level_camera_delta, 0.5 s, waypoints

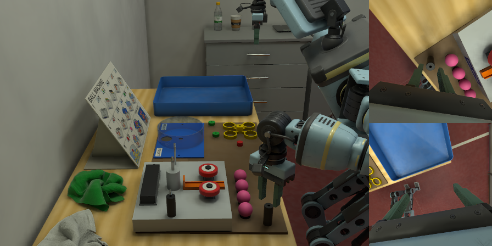R 324 434 1832, 0 100 0, 16 0 99, 110. L 208 634 864, 0 100 0, -66 0 75, 36. Base. Camera 728, -1 42 91, 100 3 0

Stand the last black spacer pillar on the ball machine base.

R500500500 L499541500501500500500 B500500500
